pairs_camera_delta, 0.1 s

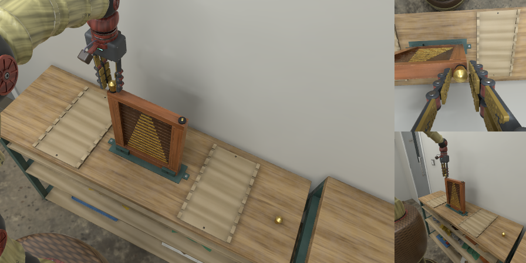R -250 -143 943, -12 55 83, -90 -41 14, 32. Base. Camera 1103, 12 -55 -83

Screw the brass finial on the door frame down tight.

position x=+0 y=-1 z=+0 rotation rx=+3.4 ry=-16.1 rz=-24.5 | base forward=+0 left=+0 turn_left=+0.0
